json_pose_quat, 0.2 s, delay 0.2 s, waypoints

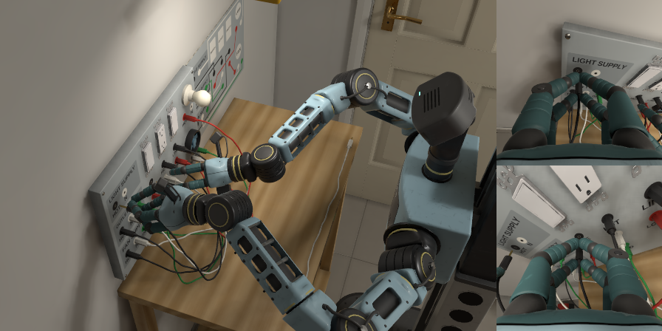R 616 191 228, 91 26 -31, -1 -76 -65, 0, tips 19 -6 131, 19 7 130, -19 9 131, -19 -9 131. L 618 352 307, 91 -7 -40, 0 -98 17, 0, tips 19 6 131, 19 -6 131, -19 -10 131, -19 9 132. Base. Camera 171 964 1169, 23 -66 -71, -94 -34 0
{"right": {"position": [0.616, 0.191, 0.228], "rotation": [0.287, -0.788, 0.189, -0.511], "gripper": 0.000, "thumb": [0.019, -0.006, 0.131], "index": [0.019, 0.007, 0.130], "middle": [-0.019, 0.009, 0.131], "ring": [-0.019, -0.009, 0.131]}, "left": {"position": [0.618, 0.352, 0.307], "rotation": [0.073, 0.836, 0.047, 0.542], "gripper": 0.000, "thumb": [0.019, 0.006, 0.131], "index": [0.019, -0.006, 0.131], "middle": [-0.019, -0.010, 0.131], "ring": [-0.019, 0.009, 0.132]}, "base": [0.000, 0.000, 0.000]}

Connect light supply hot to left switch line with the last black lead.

{"right": {"position": [0.622, 0.193, 0.226], "thumb": [0.019, -0.004, 0.130], "index": [0.019, 0.002, 0.128], "middle": [-0.019, 0.002, 0.128], "ring": [-0.019, -0.004, 0.129]}, "left": {"position": [0.623, 0.354, 0.305], "thumb": [0.019, 0.003, 0.130], "index": [0.019, 0.000, 0.129], "middle": [-0.019, -0.002, 0.129], "ring": [-0.019, 0.000, 0.128]}}
